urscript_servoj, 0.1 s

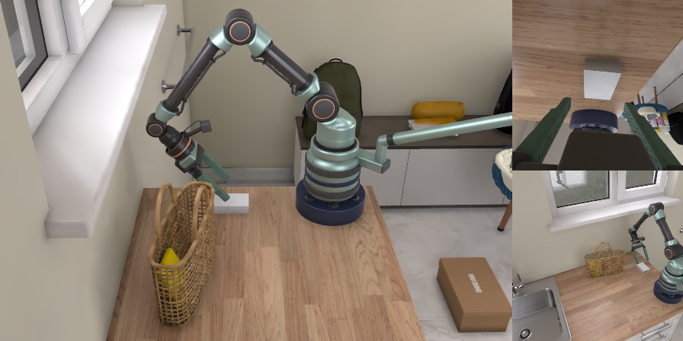R joints 49 41 104 77 1, 176 -204 69, -43 50 -75, -76 -65 1, 80. Camera 1074 596 881, -66 -52 -54, -62 79 0
servoj([0.8592, 0.7109, 1.8069, 1.3418, 0.0138])
rq_move(0)

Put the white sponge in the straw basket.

servoj([0.8644, 0.7335, 1.7826, 1.3460, 0.0157])
